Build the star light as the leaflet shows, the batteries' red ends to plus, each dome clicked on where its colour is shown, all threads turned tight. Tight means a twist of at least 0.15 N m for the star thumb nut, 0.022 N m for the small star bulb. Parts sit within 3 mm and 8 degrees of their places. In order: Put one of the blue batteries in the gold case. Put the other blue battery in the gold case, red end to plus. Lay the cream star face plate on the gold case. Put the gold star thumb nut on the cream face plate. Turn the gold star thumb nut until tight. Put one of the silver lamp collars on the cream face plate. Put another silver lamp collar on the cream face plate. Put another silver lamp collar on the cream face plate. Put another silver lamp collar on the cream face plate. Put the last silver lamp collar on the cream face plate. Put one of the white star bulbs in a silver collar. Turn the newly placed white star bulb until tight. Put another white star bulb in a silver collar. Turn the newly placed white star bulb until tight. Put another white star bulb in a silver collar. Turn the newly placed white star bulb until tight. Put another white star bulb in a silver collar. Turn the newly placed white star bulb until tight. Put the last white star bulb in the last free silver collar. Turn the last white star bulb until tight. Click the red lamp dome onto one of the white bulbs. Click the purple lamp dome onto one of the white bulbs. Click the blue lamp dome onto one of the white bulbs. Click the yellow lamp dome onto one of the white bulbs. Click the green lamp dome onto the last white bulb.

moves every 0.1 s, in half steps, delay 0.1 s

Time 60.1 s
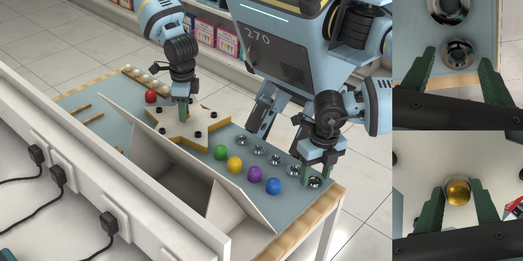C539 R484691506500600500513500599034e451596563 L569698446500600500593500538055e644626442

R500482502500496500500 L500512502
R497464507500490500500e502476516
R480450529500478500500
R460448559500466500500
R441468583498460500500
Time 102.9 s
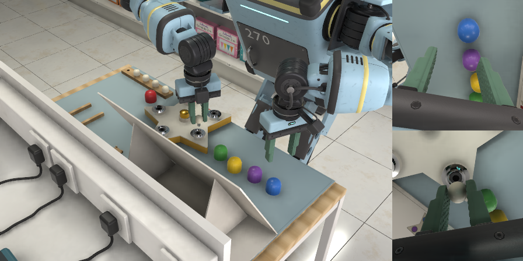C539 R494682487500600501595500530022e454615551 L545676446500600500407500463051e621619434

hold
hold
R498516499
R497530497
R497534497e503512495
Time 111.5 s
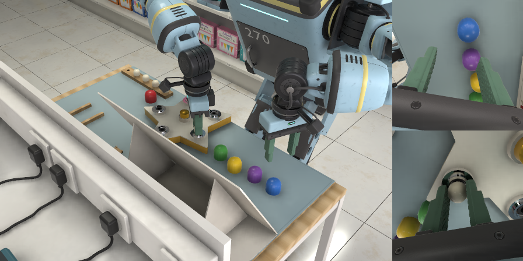C539 R494689487500600500510500599022e463598547 L545677446500600500407500463051e621619434

R500502502502612500500
R500502502502570500500
R500502502502516500510
R500502502502454500507
R500500500500406500500
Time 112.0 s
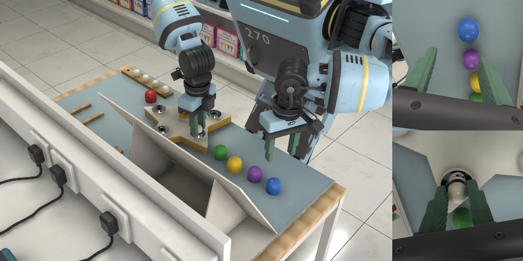C539 R494689487500600500554500584031e465595547 L545677446500600500407500463051e621619434

R500498500500384500500
R500500500498380500500
R500500498498382500500
R500500498498382500500e488520503
R500500500498382500500
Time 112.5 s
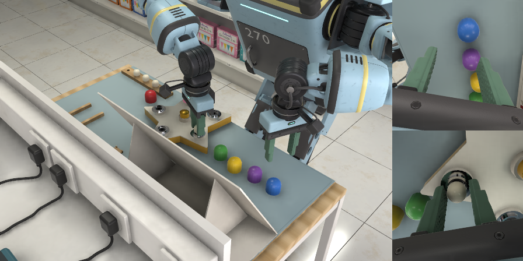C539 R494689487500600500443500582029e460603548 L545676446500600500407500463051e621619434

R500500500498380500500
R500500500500380500500
R500500500498382500500e492518502
R500500500498382500500
R500498500498380500500
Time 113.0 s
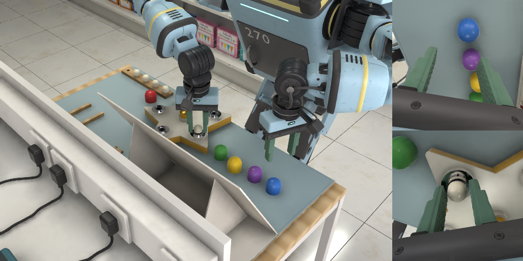C539 R494689487500600500401500485029e457609549 L545676446500600500407500463051e621618434

R500500500498380500500
R500500500498380500500e498512499
R500502500498382500500
R500500500498382500500
R500500500500382500500
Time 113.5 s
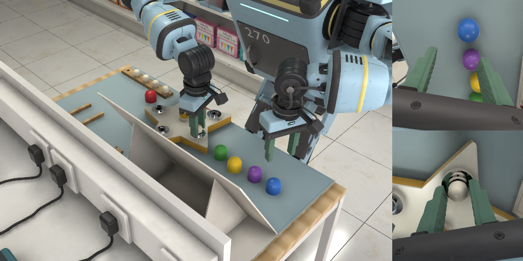C539 R494689487500600500470500405029e455613550 L545676446500600500407500463051e621618434

R500500500500380500500e498508500
R500500500498380500500
R500500500498382500500
R500500500498380500500
R500500500498388500489
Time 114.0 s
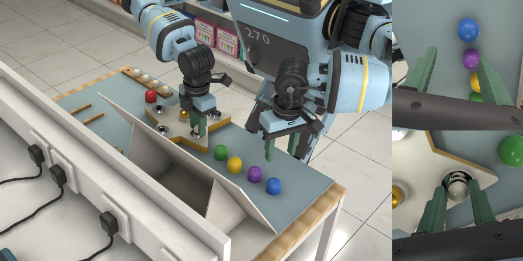C539 R494689487501600500572500431029e454616550 L545676446500600500407500463051e621619434

R498500500499432502500
R500500500500476500500
R498500500500496500500
hold
hold
R498500500500550500500e502490500
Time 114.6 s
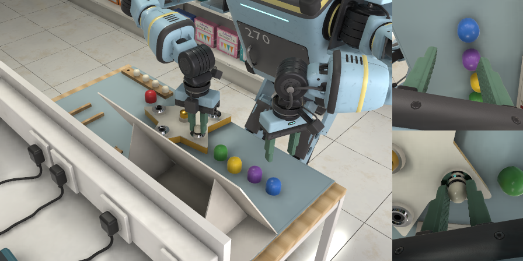C539 R494689487500600500590500457022e454617550 L545676446500600500407500463051e621619434

R498500500502600500500
R498500500502618500500
R498500500502620500500e504484499
R498500500502622500500
R498500500502622500500
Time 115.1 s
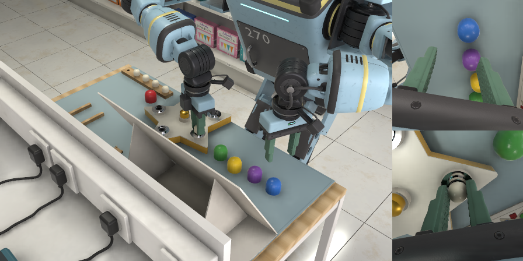C539 R494689487500600500532500405022e455615550 L545676446500600500407500463051e621618434

R499500502502620500500
R499500502502622500500e504484499
R499500502502620500500
R499500502504620499500
R499500502504620499500e511480493
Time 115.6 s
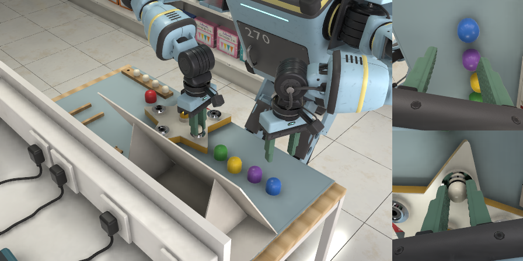C539 R494689486500600499422500438022e456611550 L545677446500600500407500463051e621618434

R499502502504620499500
R499502502502622500500
R499502502502622500500
R501502504504620499500
R501502504504620499500e514474497
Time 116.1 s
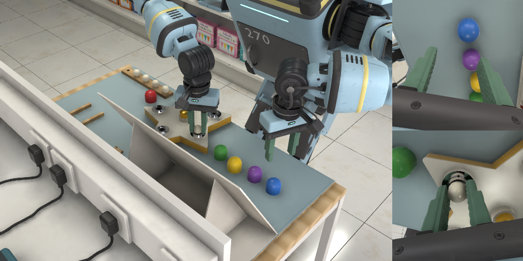C539 R494689486500600499410500543022e458606549 L545676446500600500407500463051e621619434

R501502504504620499500
R500502502502620500500
R500502502502620500500
R500502502504620499500
R500502502504618499500
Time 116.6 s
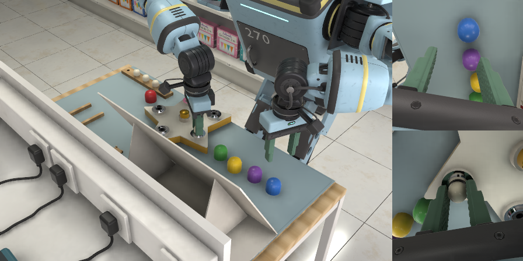C539 R494689487500600500499500600022e462600548 L545676446500600500407500463051e621619434

R500502502502612500500
R500502502502570500500
R500502502502518500510
R500502502500458500507e498506499
R500500500500412500500
